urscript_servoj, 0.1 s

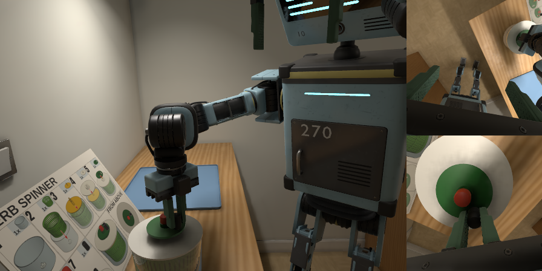R joints 89 25 -73 68 77 -99 137, 570 -192 161, 0 1 -100, -99 12 0, 20. L joints 142 -10 -118 25 -41 115 -145, 486 30 530, 1 0 -100, 0 -100 0, 110. Torso joints 512. Base. Camera 915 214 493, -72 -65 -25, -66 75 -5
servoj([1.5562, 0.4414, -1.2680, 1.1870, 1.3470, -1.7213, 2.3950]) # right
rq_move(210) # right
servoj([2.4841, -0.1707, -2.0524, 0.4361, -0.7163, 2.0063, -2.5263]) # left
rq_move(0) # left
set_torso([0.512])
set_base([0.000, 0.000, 0.0000])

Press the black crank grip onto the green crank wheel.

servoj([1.5536, 0.4416, -1.2683, 1.1877, 1.3454, -1.7187, 2.3949]) # right
rq_move(252) # right
servoj([2.4834, -0.1712, -2.0525, 0.4348, -0.7164, 2.0067, -2.5269]) # left
